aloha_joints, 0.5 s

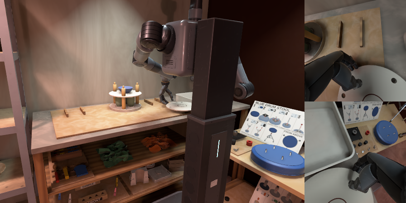R joints -33 13 -7 133 5 -100 154, 310 -323 863, 51 25 -82, -69 -46 -56, 32, tips 17 23 124, 26 70 125, 6 73 125, -15 70 121. L joints 72 2 -90 63 73 -67 117, 495 -198 867, -44 -40 -81, -67 -45 59, 37, tips 17 -22 124, 26 -72 124, 6 -79 126, -15 -72 121. Torso joints 758. Base. Camera -695 681 1240, 83 -50 -25, -51 -86 2
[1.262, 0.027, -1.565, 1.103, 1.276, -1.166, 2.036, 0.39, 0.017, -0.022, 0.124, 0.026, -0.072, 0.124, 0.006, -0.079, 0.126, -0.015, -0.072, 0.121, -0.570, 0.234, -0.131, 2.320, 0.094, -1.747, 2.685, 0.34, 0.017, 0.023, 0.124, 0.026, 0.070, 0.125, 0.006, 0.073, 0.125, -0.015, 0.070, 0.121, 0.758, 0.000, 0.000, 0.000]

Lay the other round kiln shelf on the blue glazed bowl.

[1.210, 0.306, -1.528, 1.489, 1.196, -1.225, 2.476, 0.21, 0.016, -0.022, 0.124, 0.025, -0.068, 0.123, 0.006, -0.048, 0.114, -0.015, -0.072, 0.122, -0.376, 0.353, -0.139, 2.268, 0.238, -1.796, 2.470, 0.18, 0.017, 0.023, 0.124, 0.025, 0.064, 0.123, 0.006, 0.056, 0.120, -0.015, 0.067, 0.120, 0.757, 0.000, 0.000, 0.000]
